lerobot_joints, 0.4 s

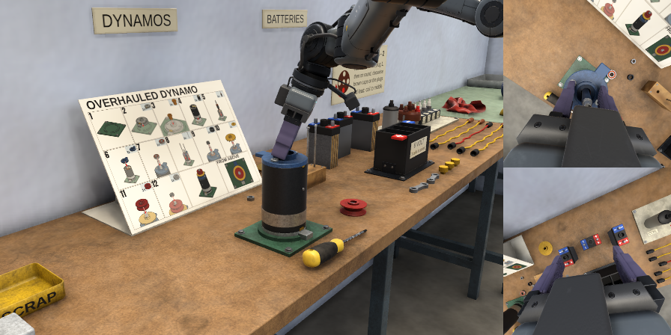R joints -5 -2 14 116 -16 -85 12, 467 -321 336, 42 -7 -91, -17 -99 0, 94. L joints -23 33 -41 114 38 -68 44, 265 238 183, 30 18 -94, 50 -87 0, 45. Torso joints 727. Base. Camera -309 937 427, 65 -70 -30, -73 -68 -1
{"right_j1.pos": -5.3, "right_j2.pos": -1.8, "right_j3.pos": 13.9, "right_j4.pos": 115.9, "right_j5.pos": -16.3, "right_j6.pos": -85.2, "right_j7.pos": 12.2, "right_grip.pos": 100, "left_j1.pos": -23.1, "left_j2.pos": 32.7, "left_j3.pos": -41.0, "left_j4.pos": 114.3, "left_j5.pos": 38.2, "left_j6.pos": -67.6, "left_j7.pos": 43.8, "left_grip.pos": 48, "t1.pos": 727.4, "forward.pos": 0.0, "left.pos": 0.0, "turn_left.pos": 0.0}

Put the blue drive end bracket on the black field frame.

{"right_j1.pos": -5.3, "right_j2.pos": -1.8, "right_j3.pos": 13.9, "right_j4.pos": 115.9, "right_j5.pos": -16.3, "right_j6.pos": -85.2, "right_j7.pos": 12.2, "right_grip.pos": 100, "left_j1.pos": -23.1, "left_j2.pos": 32.7, "left_j3.pos": -41.0, "left_j4.pos": 114.3, "left_j5.pos": 38.2, "left_j6.pos": -67.6, "left_j7.pos": 43.9, "left_grip.pos": 61, "t1.pos": 727.5, "forward.pos": 0.0, "left.pos": 0.0, "turn_left.pos": 0.0}
